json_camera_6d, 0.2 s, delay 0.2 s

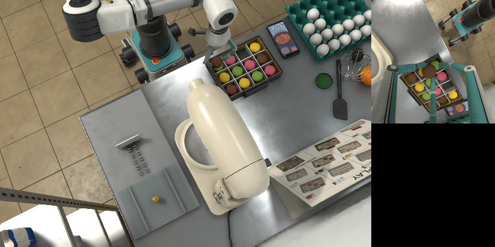R 106 -239 1193, 3 28 96, 54 -81 22, 42, tips 0 -29 199, 21 12 198, -26 15 199. Base. Camera 1189, -3 -28 -96
{"arm": {"position": [0.106, -0.239, 1.193], "rotation": [-0.840, -0.513, 0.176, 0.541, -0.811, 0.223], "gripper": 0.042, "thumb": [0.000, -0.029, 0.199], "index": [0.021, 0.012, 0.198], "middle": [-0.026, 0.015, 0.199]}, "base": [0.000, 0.000, 0.000]}

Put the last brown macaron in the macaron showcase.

{"arm": {"position": [0.191, -0.295, 1.207], "rotation": [-0.840, -0.511, 0.181, 0.541, -0.813, 0.218], "gripper": 0.026, "thumb": [0.000, -0.025, 0.199], "index": [0.021, 0.012, 0.198], "middle": [-0.020, 0.009, 0.198]}, "base": [0.000, 0.000, 0.000]}
